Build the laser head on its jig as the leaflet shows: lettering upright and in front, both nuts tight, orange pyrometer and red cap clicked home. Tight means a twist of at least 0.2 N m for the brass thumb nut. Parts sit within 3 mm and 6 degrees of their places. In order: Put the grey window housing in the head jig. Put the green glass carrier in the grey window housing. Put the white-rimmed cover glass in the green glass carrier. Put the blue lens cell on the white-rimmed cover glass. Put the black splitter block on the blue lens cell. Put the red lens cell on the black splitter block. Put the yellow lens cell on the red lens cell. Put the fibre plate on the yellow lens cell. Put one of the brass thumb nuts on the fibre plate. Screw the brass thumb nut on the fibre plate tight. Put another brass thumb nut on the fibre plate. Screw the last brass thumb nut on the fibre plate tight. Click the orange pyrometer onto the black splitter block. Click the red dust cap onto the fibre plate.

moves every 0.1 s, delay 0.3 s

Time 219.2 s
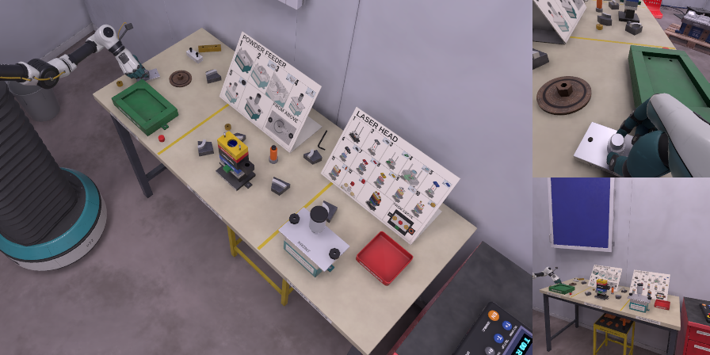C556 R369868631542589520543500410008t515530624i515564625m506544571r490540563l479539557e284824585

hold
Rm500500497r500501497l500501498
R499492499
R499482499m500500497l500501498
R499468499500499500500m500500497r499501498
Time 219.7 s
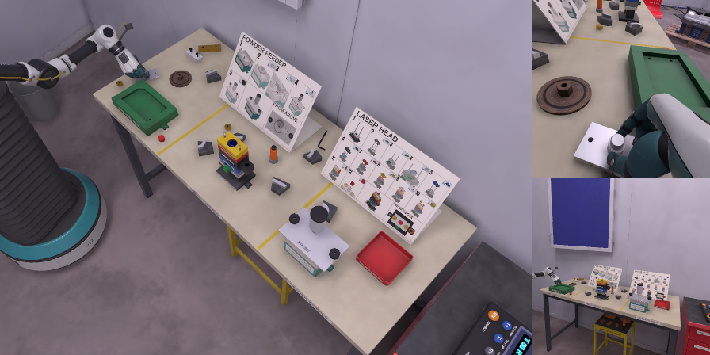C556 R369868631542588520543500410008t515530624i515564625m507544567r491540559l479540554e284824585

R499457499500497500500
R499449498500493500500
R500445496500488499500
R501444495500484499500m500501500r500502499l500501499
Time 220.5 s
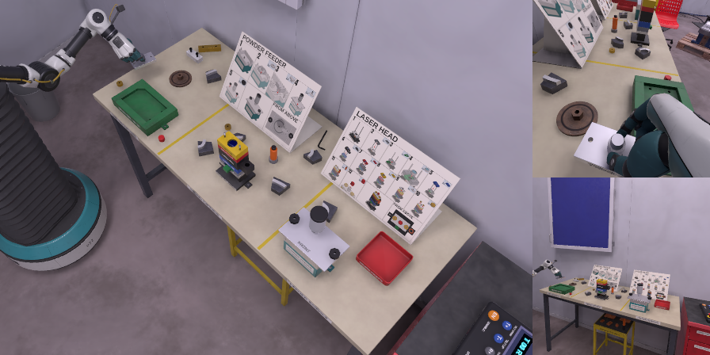C556 R370841630539588526557500417008t515530624i515564625m507544563r490542556l478541551e285825582

R501444495500483500500
R501444495500483499500
R501446495500482499500
R501457495500483500500
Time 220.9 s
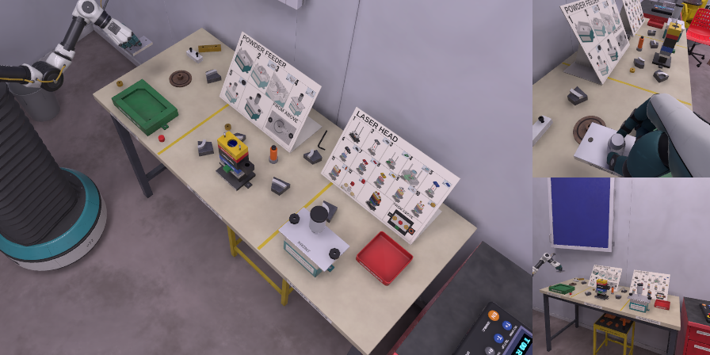C556 R371817628530589536576500436009t515531624i515564625m507545563r490543556l478542551e292822581

R501472495500484500500
R501487496500486500500
R501494496500488500500
R500497497501491500500
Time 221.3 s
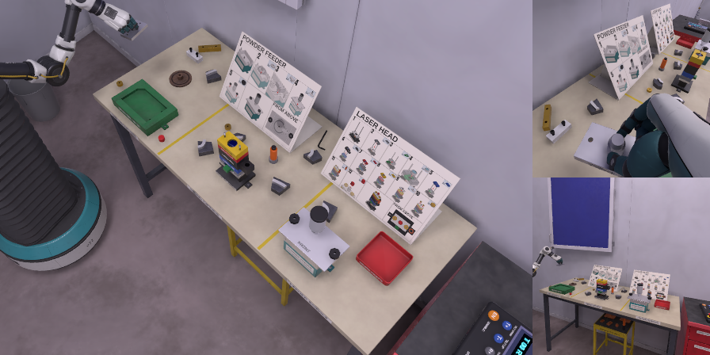C556 R371799627522588541588500453009t515531624i515564625m507545563r490543556l478542551e299816581

hold
hold
hold
hold
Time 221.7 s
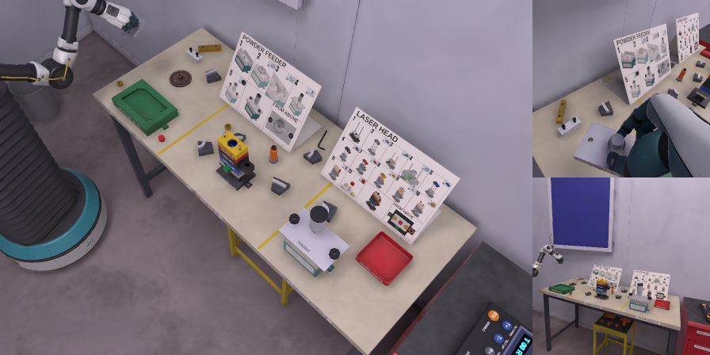C556 R372797625514588545595500470009t515531624i515564625m507545563r490543556l478542551e304816576

hold
B500499500
B500495499
B500490497
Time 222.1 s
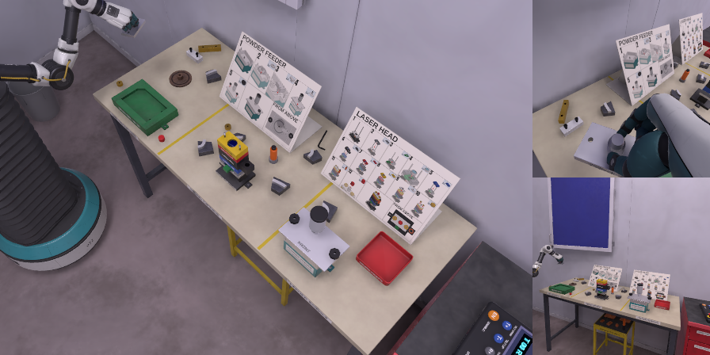C556 R372797625514588545595500470009t515531624i515564625m507545563r490543556l478542551e304816576

B500485496
B500480495
B500475493
B500470492
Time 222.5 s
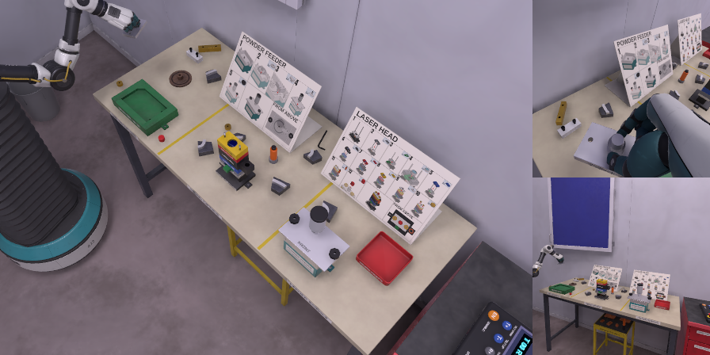C556 R376797622514588545595500469009t515531624i515564625m507545563r490543556l478542551e308816573

B500467491
B500463490
B500459489
B500456488
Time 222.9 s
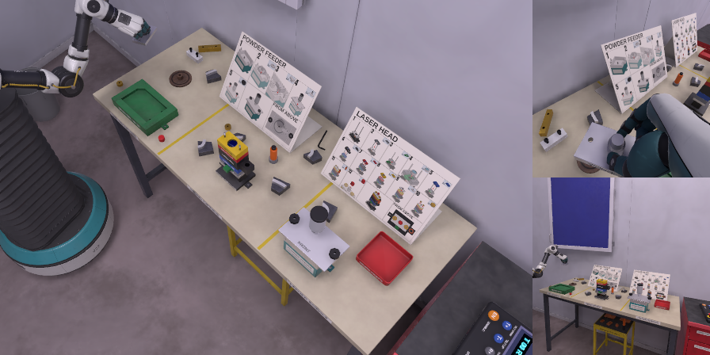C556 R388797612515588545594500467009t515531624i515564625m507545563r490543556l478542551e319816564

B499452487
B499450486
B500448486
B500447485
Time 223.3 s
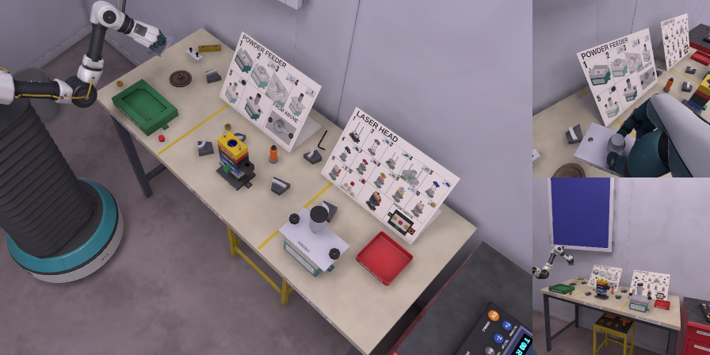C556 R407797595517588544593500464009t515531624i515564625m507545563r490543556l478542551e336816550

B499446485
B499445485
B500444485
B500445485
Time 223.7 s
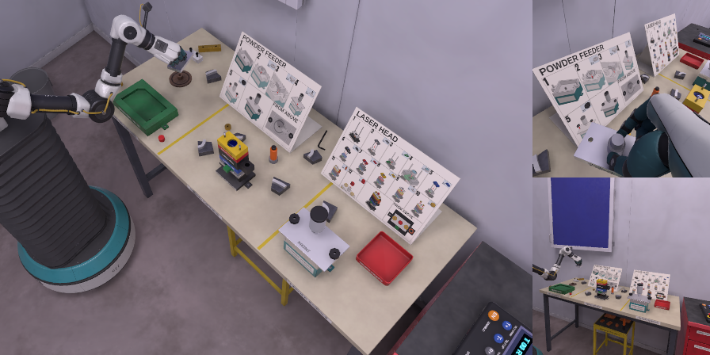C556 R428797574519588543591500460009t515531624i515564625m507545563r490543556l478542551e355816532

B500447486
B500448486
B499449486
B499453487
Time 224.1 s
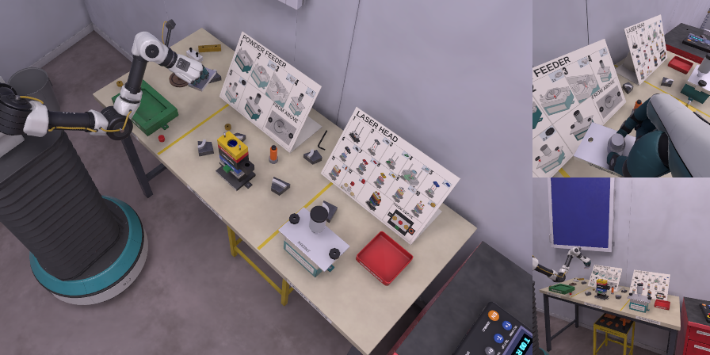C556 R447797554520588543590501456009t515531624i515564625m507545563r490543556l478542551e370816518

B500455488
B500458489
B500461489
B500466490
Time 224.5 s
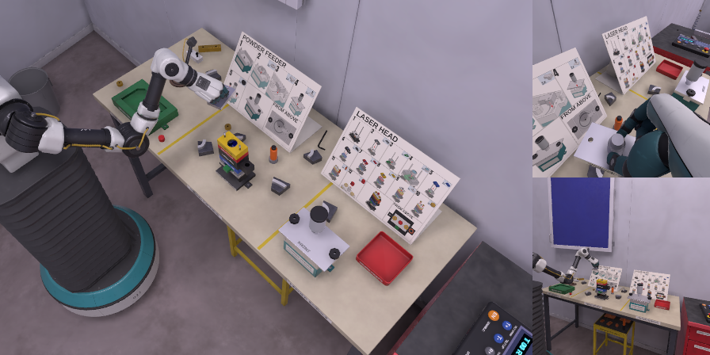C556 R467797530522588542588501452009t515531624i515564625m507545563r490543556l478542551e391816495

B500469492
B500474493
B500479494
B500483496
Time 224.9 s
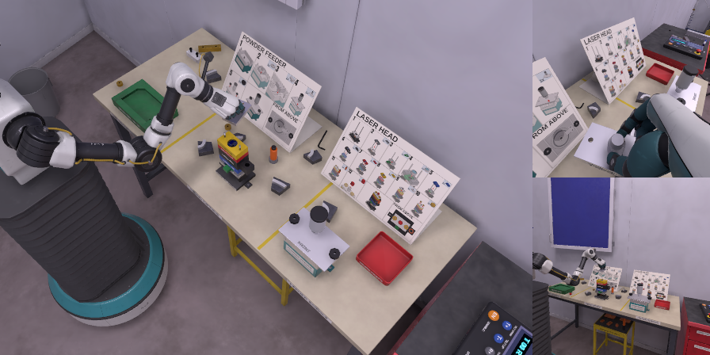C556 R479797516523588541586501449009t515531624i515564625m507545563r490543556l478542551e400816485

B500488497
B500494498
hold
hold
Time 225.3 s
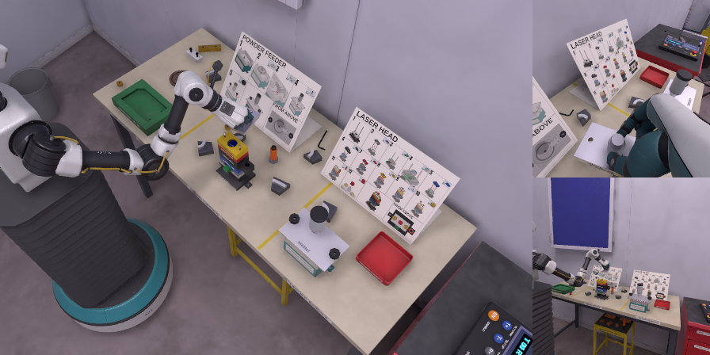C556 R486797507524588541585501448009t515531624i515564625m507545563r490543556l478542551e408816475

hold
hold
hold
R500498496500494500500
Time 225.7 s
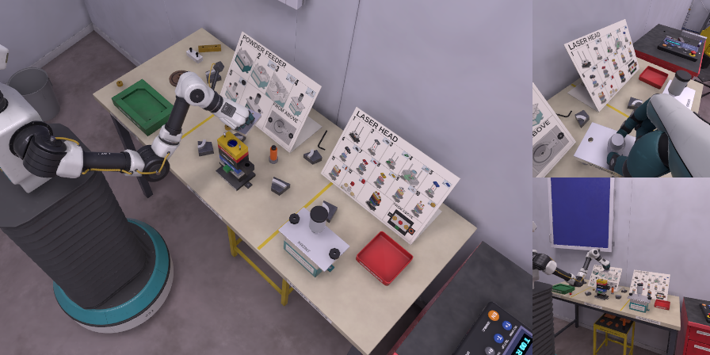C556 R486797507524588540585500448009t515531624i515564625m507545563r490543556l478542551e408816475

R500498494499489500500
R503498490499484499500
R507498489500482499500
R509497488501481500500
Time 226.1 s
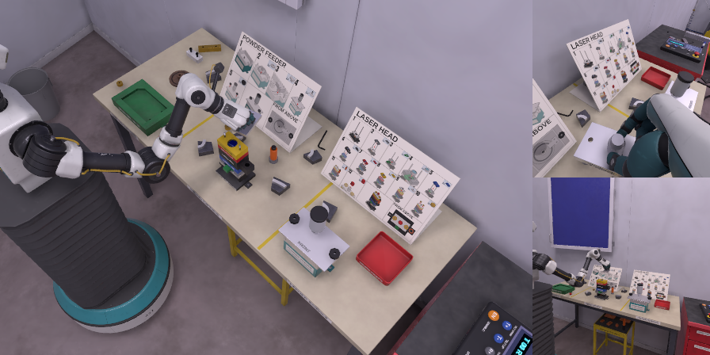C556 R487797506522588541588500452009t515531624i515564625m507545563r490543556l478542551e409816473

R508497488500481500500
R505496491500481500500
R502497494500481500500
R500497495501481500500
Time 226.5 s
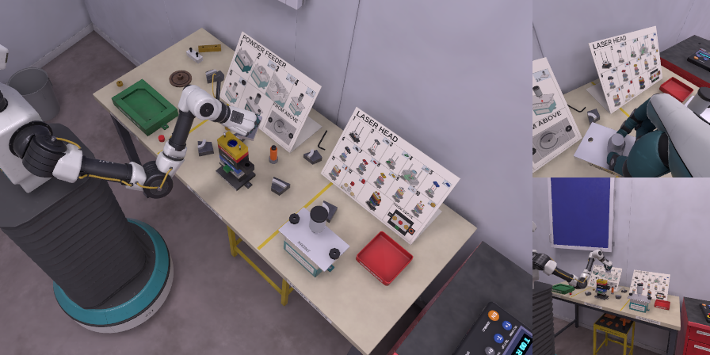C556 R490797501512588545597500475009t515531624i515564625m507545563r490543556l478542551e414816459

R500497495501481500500
R500499495501481500500
R500502495500481500500
R501505495500481500500
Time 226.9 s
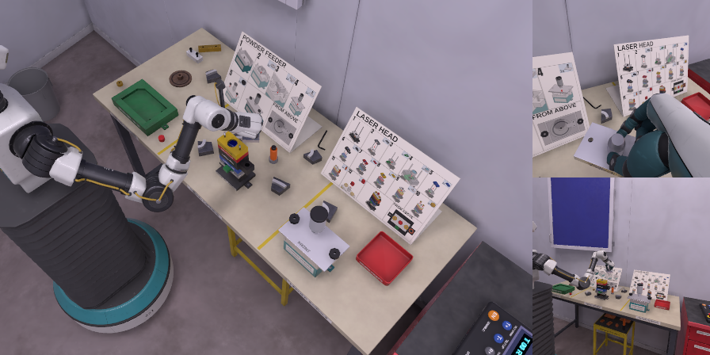C556 R491797499497588547600500505009t515531624i515564625m507545563r490543556l478542551e418810441

R501506496501481499500
R500507496501481499500
R500508496500481500500
R501507496500481500500
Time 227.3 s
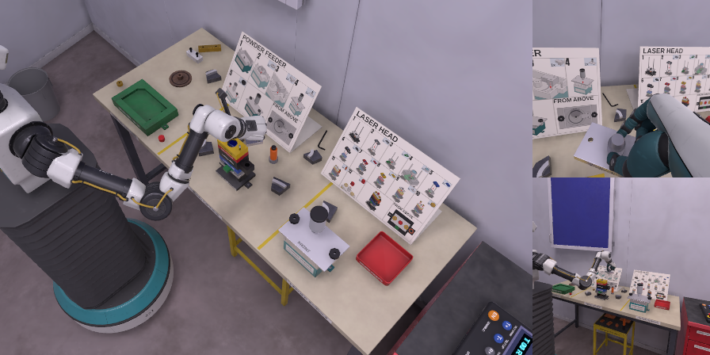C556 R491800497485588545595500531009t515531624i515564625m507545563r490543556l478542551e420806432

R500507496500482500500
R500506496500483500500
R500505497500485500500
R500504498500487500500
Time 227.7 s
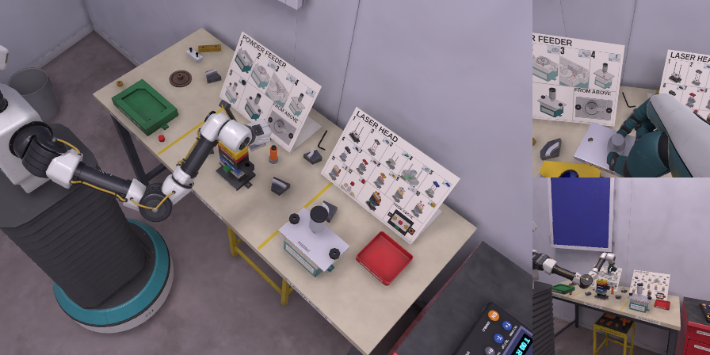C556 R492803495475588540585500552009t515531624i515564625m507545563r490543556l478542551e421803431

R499503498500490499500
hold
R498499499500498500500
hold
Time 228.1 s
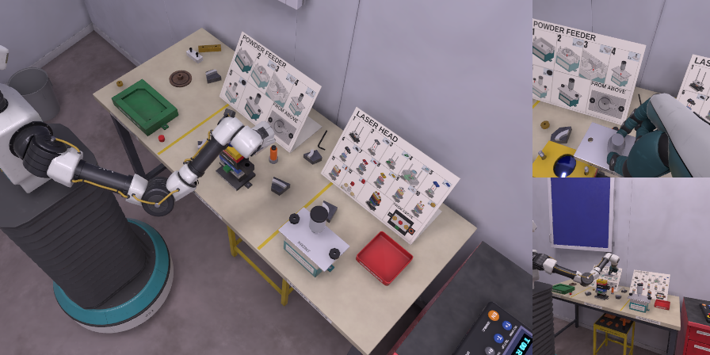C556 R492806494467588534573500569009t515531624i515564625m507545563r490543556l478542551e423800434

hold
R498497500
R492498503
R481499509501500501500
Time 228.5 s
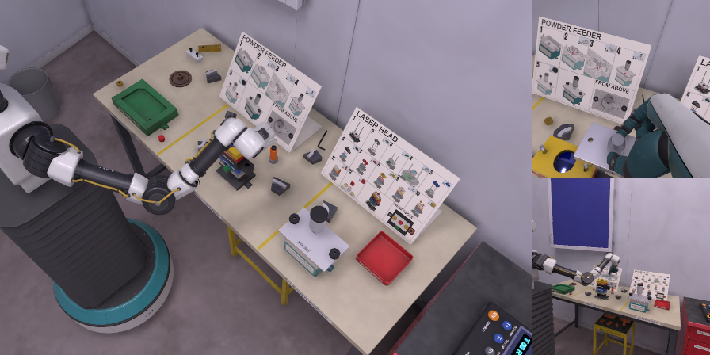C556 R492807493466588533570500571009t515531624i515564625m507545563r490543556l478542551e423800435

R472501513501500502500
R469501516501500502500
R470502515501501502500
R474502513501501502500
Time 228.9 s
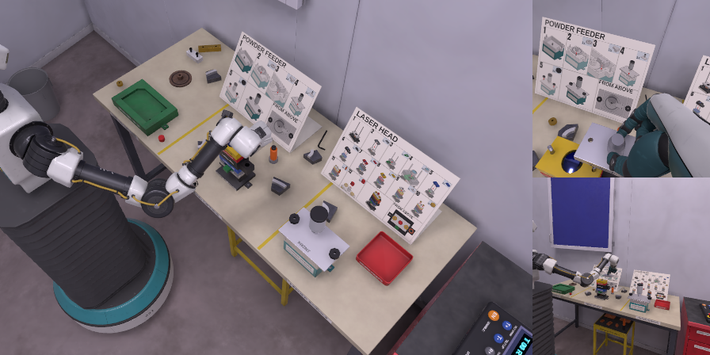C556 R486808496465588534571501571009t515531624i515564625m507545563r490543556l478542551e421802432

R480503509501500502500
R487505506
R492505503
R496502501
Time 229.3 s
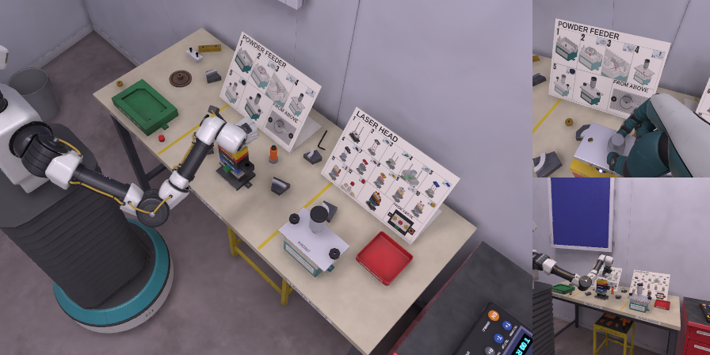C556 R476810502464586535571502570009t515531624i515564625m507545563r490543556l478542551e418806427

hold
hold
hold
R499499501
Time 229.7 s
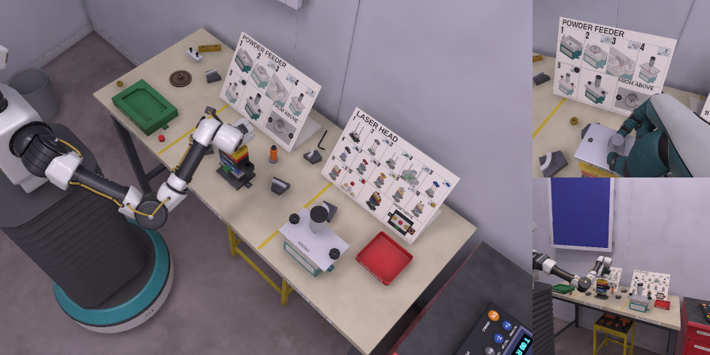C556 R474812502463586535571502570009t515531624i515564625m507545563r490543556l478542551e417808426

R499500501499501500500
R498502500
R498503500
R499504500
R500503500
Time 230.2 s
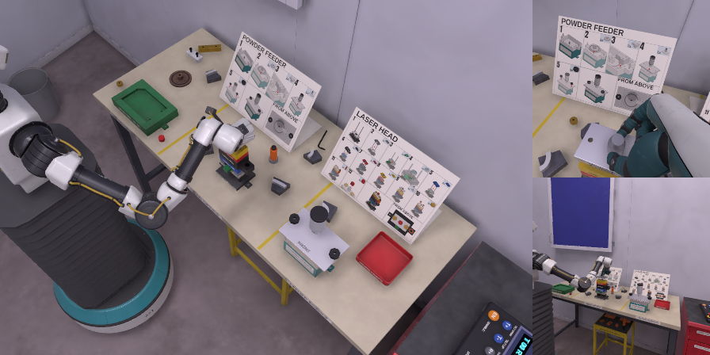C556 R475812503463586535572503570009t515531624i515564625m507545563r490543556l478542551e417808427

R500503500t503516495
R499504500
R498504500500500498500
R497503500500500496500
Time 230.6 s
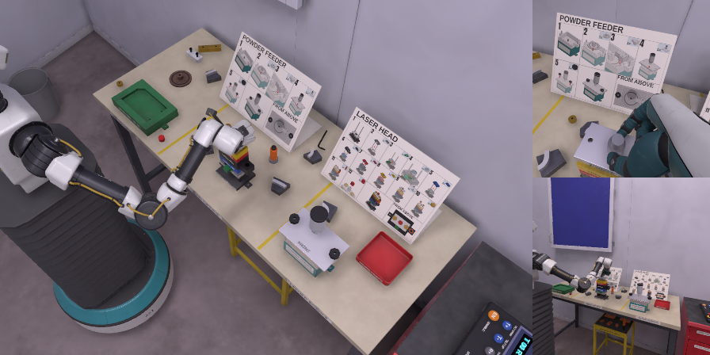C556 R475815502463586535572503570009t515530624i515564625m507545563r490543556l478542551e417809427

R495501500500500495500
R496500500
hold
hold
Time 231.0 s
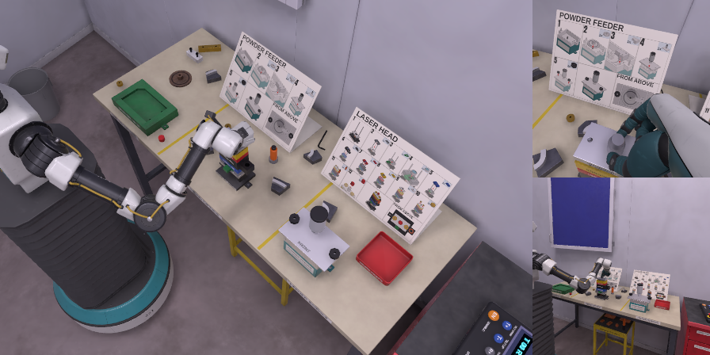C556 R474817502466588534572500570009t516531624i515564625m507545563r490543556l478542551e415810424

R498501500
R498503500
R498502500
hold
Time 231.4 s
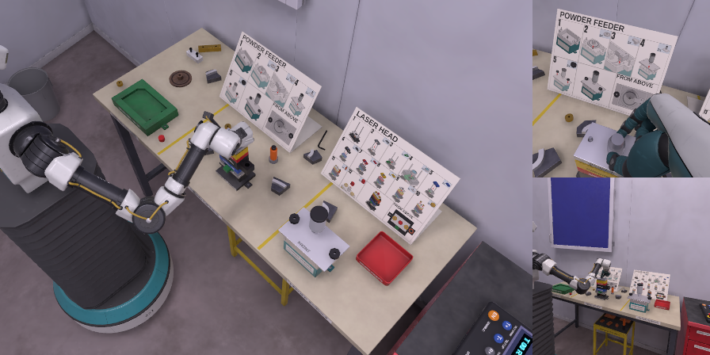C556 R474818503467588535572499570009t516531624i515564625m507545563r490543556l478542551e415810424

hold
R498499500t501508498i501492498
Rt500499500i500499500
Rt500498500i500502500
Rt500496500i500504500
Rt500490500i500509500m500500502r500499502l500499501
Ri500509500m500499507r500496504l501497503
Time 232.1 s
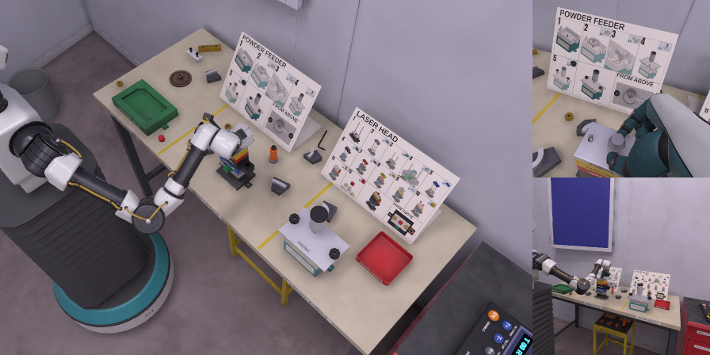C556 R474819502467588535572499570010t515530624i515565625m507545563r490543556l478542551e415811423

Rt500494500i500505500m500498507r500499505l500498504
Rm500499508r500499503l501498506
Rr500500506
Rm499500504l501500504
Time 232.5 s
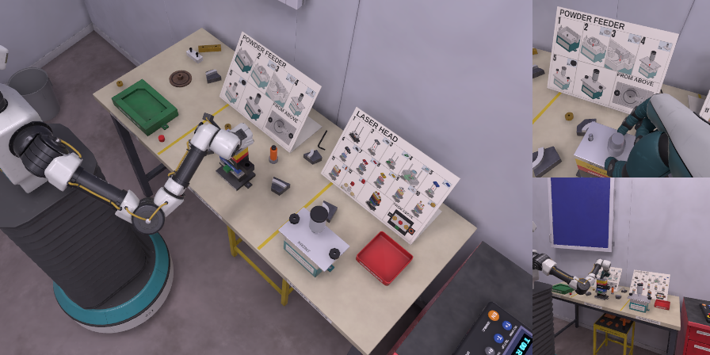C556 R474819502467588535572499570023t515521624i515574625m507544567r490541558l478540552e415811423

Rr500499505l500500502
Rr500500502l500500502
R501493498r500500501
R506484493
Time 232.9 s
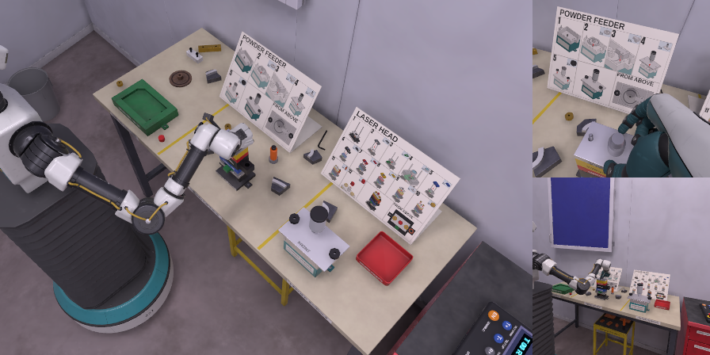C556 R474819502467588535572499570024t515520624i515574625m507544573r490540564l479539558e415811423

R509477497499498498500
R507476510496495496500
R501481529494491494500
R494489546492488492500
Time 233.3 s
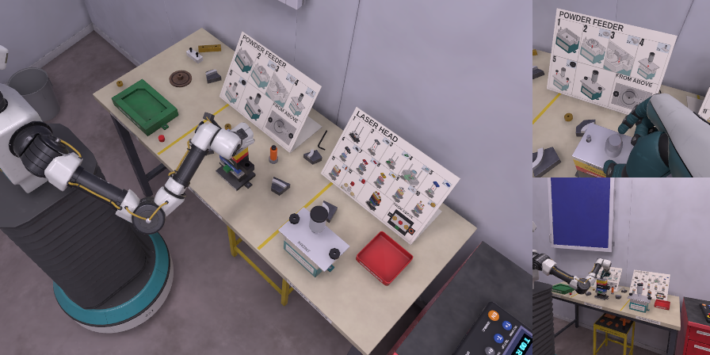C556 R476815501467588534571499570024t515520624i515574625m506543574r490540566l478539559e417808425

R488495556492486490500
R486497559492486489500
R485498557492486489500
R485500555493486488500
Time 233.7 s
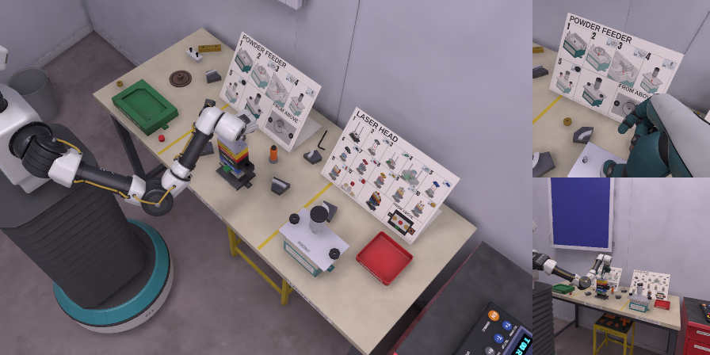C556 R476810513472593523561499579024t515520624i515574625m506543574r490540566l478539560e418810452

R487510549494487489500
R489527539496490491500
R492541530497493493500
R493549524498494494500
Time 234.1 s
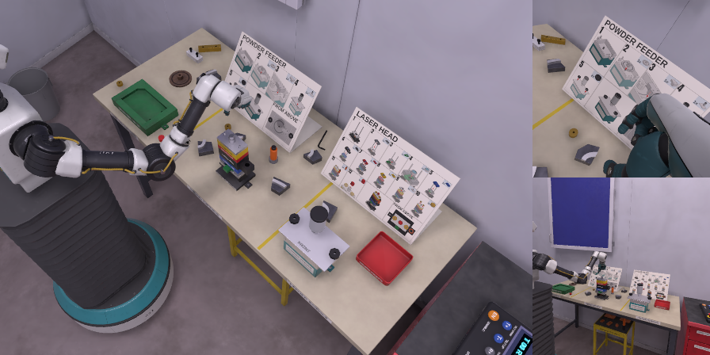C556 R471811536483598509544499590024t515520624i515574625m506543574r490540566l478539560e412808479

R494549522498495495500
R493549521498495495500
R493547521499495495500
R493545519499496495500
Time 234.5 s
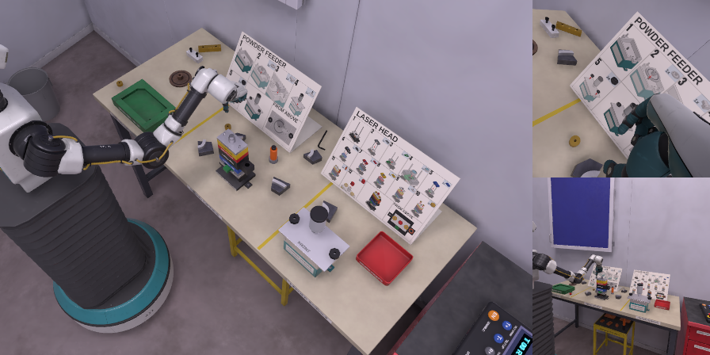C556 R469825546491599504536500593024t515520624i515574625m506543574r490540566l478539560e406812485

R495538515499497496500
R495532513499497497500
R497521509500497497500
R497509505
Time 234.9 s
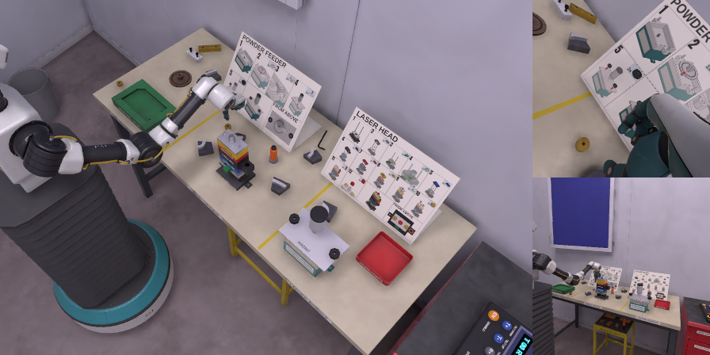C556 R467845554497600501529500596024t515520624i515574625m506543574r490540566l478539560e400816488

hold
hold
hold
R495511501
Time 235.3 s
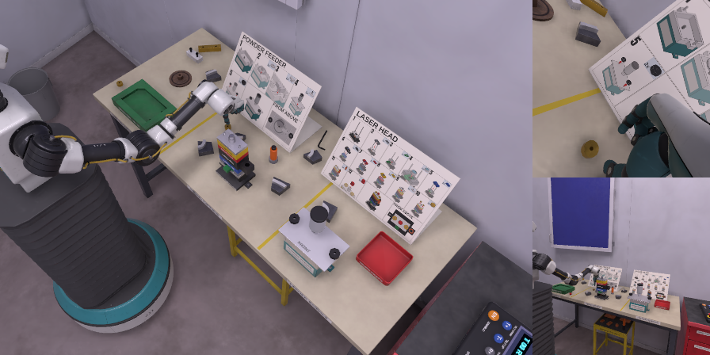C556 R467855558500600500525500597024t515520624i515574625m506543574r490540566l478539560e397816490

R491524502
R490530503
R492526502
R495521501
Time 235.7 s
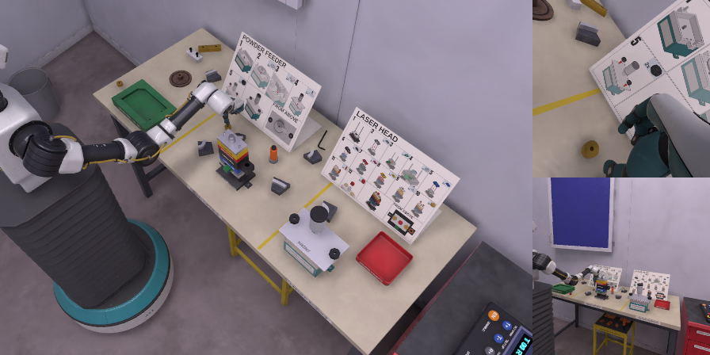C556 R466856559500600500525499597024t515520624i515574625m506543574r490540566l478539560e397817490

R497516500
R499507500500501500500
hold
hold
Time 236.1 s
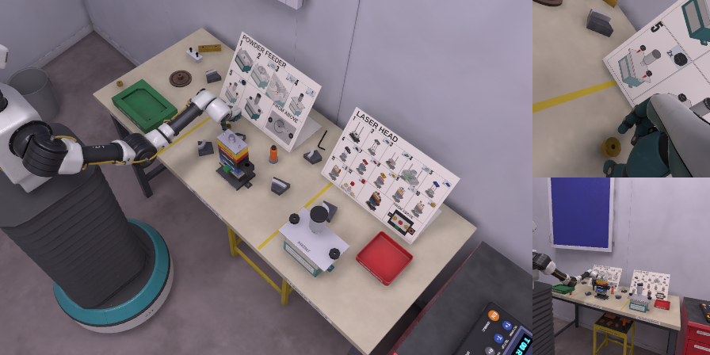C556 R463869559500600500525500597024t515520624i515574625m506543574r490540566l478539560e394820490

hold
Rt500504500i500495500
hold
Rt500504500i500495500
Rt500504500i500495500
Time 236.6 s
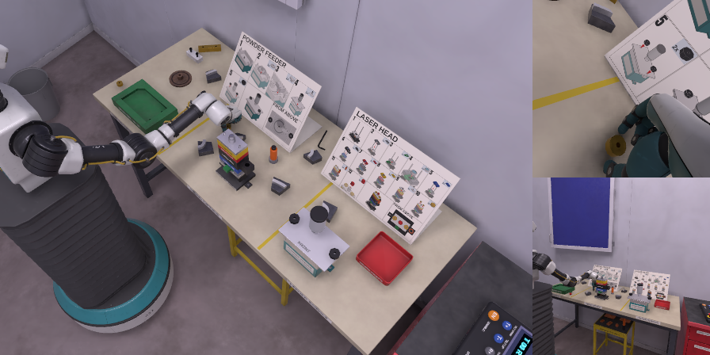C556 R463870559500600500526500597023t515520624i515574625m506543574r490540566l478539560e394820490

Ri500495500
Rt500503500i500495500
Rt500504500i500494500
Ri500494500
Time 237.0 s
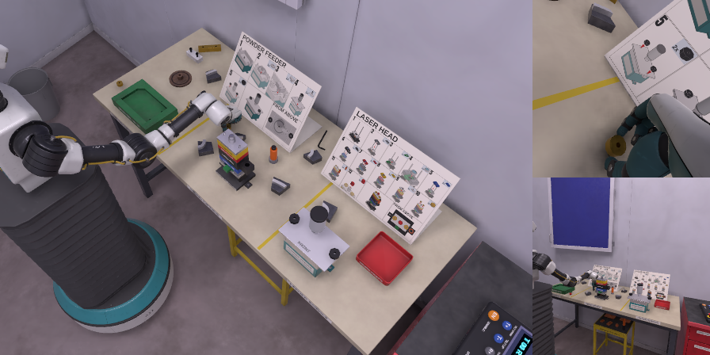C556 R463871559500600500526500597015t516525624i515568626m506543574r490540566l478539560e394820490

Rt499500500i500498499
Rt500504499i501494498
R498499500t500509498i501491497m500500497r500500497l501500498
Rt501512497i501489497
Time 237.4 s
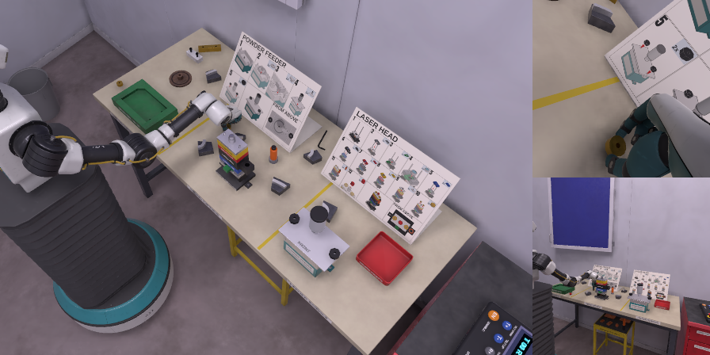C556 R463870559500600500526500597011t516527625i515564626m506543574r490540566l478539560e394820490

Rt501512497r500500497l501501497
Rt501512497i501489497m500500497r500500497l501500497
Ri502489497m500500497r500500497
Rm500500497r500500497l500500498
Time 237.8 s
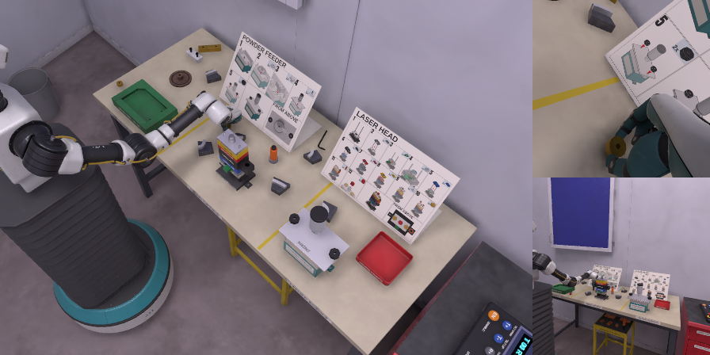C556 R463871559500600500526500597011t515527624i515563625m506543572r490540564l479539558e394820490

Rm500500497r500500497l500500498
R499496500
R499487500m500500497r500501497l500501498
R499475500
